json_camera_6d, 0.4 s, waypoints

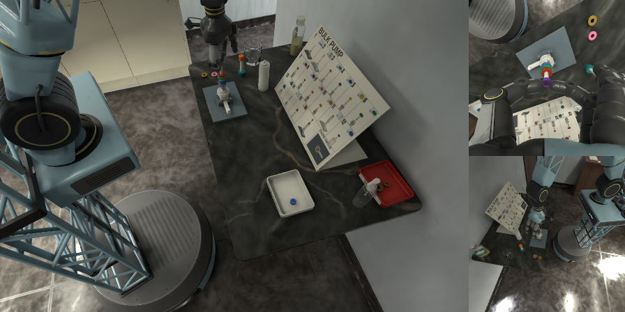R -50 -329 952, 4 56 83, 23 -81 53, 10, tips 0 -18 158, 30 94 176, 0 15 160, -30 94 176. Camera 1551, -4 -55 -83
{"arm": {"position": [-0.050, -0.329, 0.952], "rotation": [-0.971, -0.173, 0.164, 0.235, -0.813, 0.533], "gripper": 0.010, "thumb": [0.000, -0.018, 0.158], "index": [0.030, 0.094, 0.176], "middle": [0.000, 0.015, 0.160], "ring": [-0.030, 0.094, 0.176]}}

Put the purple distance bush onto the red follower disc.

{"arm": {"position": [-0.049, -0.324, 0.959], "rotation": [-0.971, -0.173, 0.164, 0.235, -0.813, 0.533], "gripper": 0.000, "thumb": [0.000, -0.015, 0.156], "index": [0.030, 0.094, 0.176], "middle": [0.000, 0.010, 0.158], "ring": [-0.030, 0.094, 0.176]}}
